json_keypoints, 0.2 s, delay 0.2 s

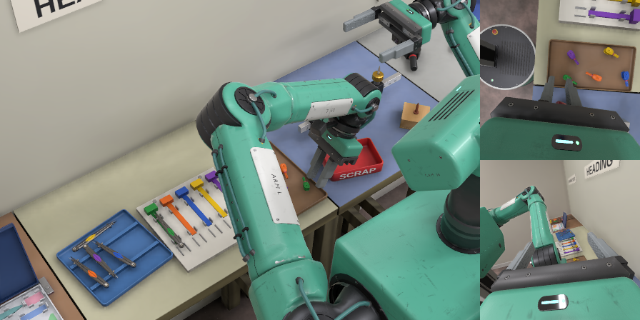R 546 -273 1112, 9 99 -7, 100 -9 -4, 110. L 490 -126 846, -1 43 -90, 100 -6 -4, 23. Camera -286 624 2043, 56 -39 -73, -58 -82 0
{"right": {"points": [535.3, -392.3, 1120.1, 480.9, -267.2, 1114.4, 610.3, -278.8, 1109.2]}, "left": {"points": [491.2, -177.1, 954.6, 511.1, -127.0, 845.3, 468.3, -124.4, 847.0]}}

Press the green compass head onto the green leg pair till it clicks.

{"right": {"points": [534.4, -392.3, 1120.8, 480.1, -267.2, 1114.9, 609.5, -278.9, 1109.9]}, "left": {"points": [492.9, -179.2, 952.8, 513.4, -127.0, 844.6, 470.4, -127.7, 844.7]}}
